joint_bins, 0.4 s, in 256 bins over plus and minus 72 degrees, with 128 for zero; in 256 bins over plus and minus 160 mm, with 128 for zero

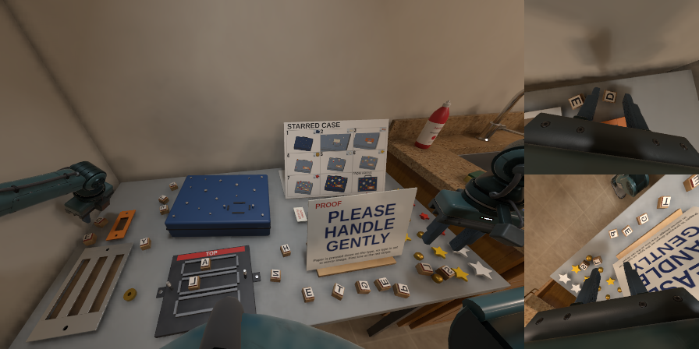R joints 124 107 -115 128 -93 102 49, 271 -434 187, 0 0 -100, 44 90 0, 42. L joints 85 44 -111 59 67 -66 -83, 599 479 63, 19 47 -86, 93 -36 1, 42. Torso joints 409. Base. Camera 114 -13 549, 77 -12 -62, -16 -99 0

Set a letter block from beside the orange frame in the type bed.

128 128 128 128 128 128 128 98 128 127 126 126 129 130 128 97 129 128 128 128
